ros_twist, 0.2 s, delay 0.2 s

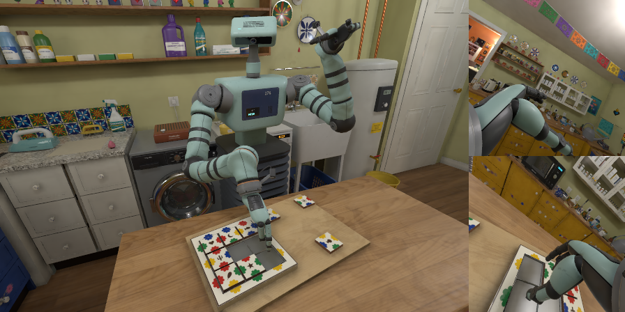R 580 -268 77, 7 9 -99, 96 -27 4, 40, tips 13 3 105, 13 75 106, 5 37 62. L 452 3 548, 32 -94 -10, -91 -28 -30, 81, tips 13 10 103, 18 -89 104, 3 -89 105. Camera 941 -482 487, -85 34 -40, 39 92 -5

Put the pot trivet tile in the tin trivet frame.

right_twist: {linear: {x: 0.024, y: 0.101, z: -0.002}, angular: {x: -0.33, y: 0.00, z: 1.08}}
right_gripper: {position: 0.040}
right_thumb: {thumb_x: 0.000, thumb_y: 0.000, thumb_z: 0.000}
right_index: {index_x: 0.000, index_y: 0.000, index_z: 0.000}
right_middle: {middle_x: 0.000, middle_y: 0.000, middle_z: 0.000}
left_twist: {linear: {x: 0.000, y: 0.000, z: 0.000}, angular: {x: 0.00, y: 0.00, z: 0.00}}
left_gripper: {position: 0.081}
left_thumb: {thumb_x: 0.000, thumb_y: 0.000, thumb_z: 0.000}
left_index: {index_x: 0.000, index_y: 0.000, index_z: 0.000}
left_middle: {middle_x: 0.000, middle_y: 0.000, middle_z: 0.000}
